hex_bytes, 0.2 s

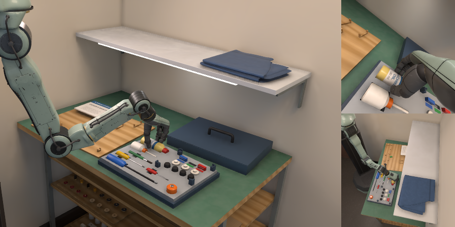R -22 774 1452, -2 100 1, 66 0 75, 44, tips 19 24 149, 31 87 150, 9 87 150, -13 51 67. Base. Camera 1625, 3 40 92, 100 -6 0

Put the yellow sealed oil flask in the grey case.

7FB8037FE80080080092E7FF7DA80080082B80080082B800800800800800800800
